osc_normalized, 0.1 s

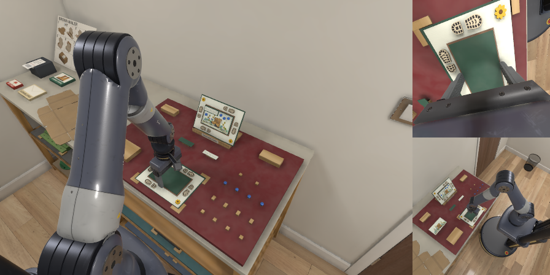R 423 159 37, 0 0 -100, -100 1 0, 84. Base. Camera 61 -285 764, 58 43 -69, 59 -81 -1

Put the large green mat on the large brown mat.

[0.000, 0.000, 0.000, 0.000, 0.000, 0.000, -0.81, 0.000, 0.000, 0.000]
